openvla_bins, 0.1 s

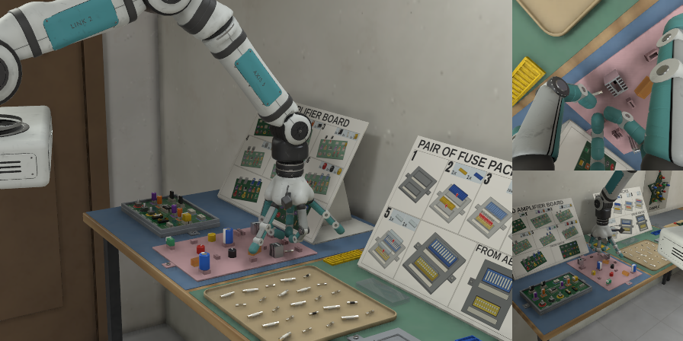R 70 151 1771, -1 96 28, -51 -24 83, 17, tips 0 -16 132, 110 -36 132, 10 13 132, -10 13 133, -112 -36 129. Base. Camera 650, 0 -96 -27

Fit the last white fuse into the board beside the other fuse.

129 128 127 128 128 128 27 128 128 128 128 128 128 128 128 128 128 128 128 128 128 128 128 128 128
